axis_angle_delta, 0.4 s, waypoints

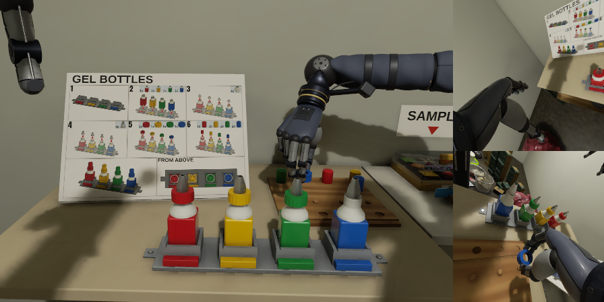R 525 -294 88, 1 0 -100, -15 99 0, 28, tips 15 25 124, 24 68 126, 7 67 125, -10 42 56, -22 42 51. L 523 227 323, 0 0 -100, -100 0 0, 96, tips 15 12 123, 21 -106 124, 4 -106 125, -13 -107 122, -28 -104 102. Base. Camera 201 323 351, 62 -72 -31, -75 -66 2

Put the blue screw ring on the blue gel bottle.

right position: -7.5 5.3 5.3; rotation: -0.01 0.02 1.00 28.2; gripper: 1.4; thumb: 0.2 1.7 -0.4; index: -0.1 -0.9 -0.2; middle: 0.0 -0.8 -0.3; ring: 0.0 0.0 0.0; little: 0.0 0.0 0.0
left position: 0.0 0.0 0.0
base: 0.0 0.0 0.0
